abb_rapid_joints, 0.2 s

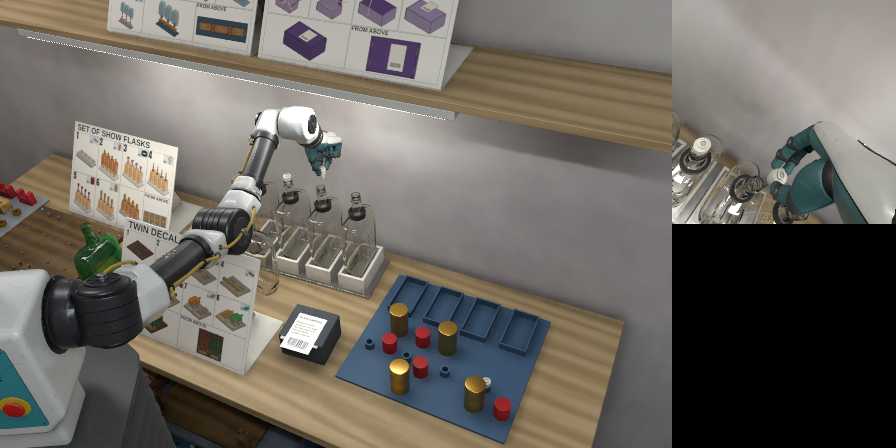R joints 66 25 42 5 -73 8, 653 -521 352, 0 0 -100, 89 -46 0, 13, tips 14 32 124, 25 58 126, 6 60 125, -10 43 56, -22 42 51. Torso joints 451. Base. Camera -723 -587 1328, 76 2 -65, -4 -100 -8
MoveAbsJ [66.2,25.0,41.9,5.5,-72.9,7.8], vmax, fine, tool0;
g_MoveTo 12.5;
Set_thumb [14.3,31.8,124.2];
Set_index [24.9,58.4,125.8];
Set_middle [6.2,60.2,125.1];
Set_ring [-10.0,43.1,56.2];
Set_little [-21.6,41.6,50.9];
Set_torso [451.2];
Set_base [0.0,0.0,0.0];

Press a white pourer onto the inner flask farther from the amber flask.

MoveAbsJ [66.6,25.0,41.3,5.7,-72.7,7.1], vmax, fine, tool0;
g_MoveTo 0.0;
Set_thumb [17.2,51.5,117.3];
Set_index [21.2,46.8,120.8];
Set_middle [5.6,51.4,120.9];
Set_ring [-10.1,43.4,56.0];
Set_little [-21.2,41.6,50.9];
Set_base [-0.1,-0.2,0.0];
